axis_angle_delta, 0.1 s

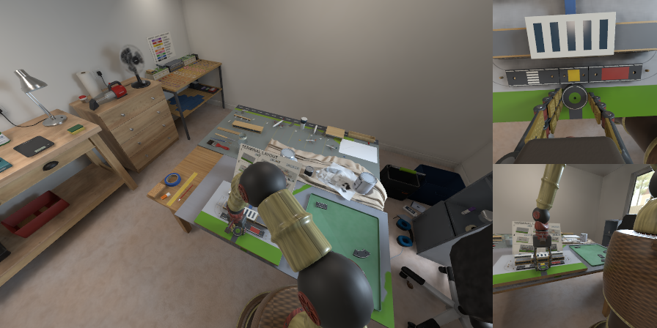R 448 299 60, 0 0 -100, -34 -94 0, 56. Base. Camera 57 206 1048, 67 8 -73, 12 -99 0

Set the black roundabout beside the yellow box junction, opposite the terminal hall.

position: 0.0 0.0 -0.4; gripper: 4.6
base: 0.0 0.0 0.0
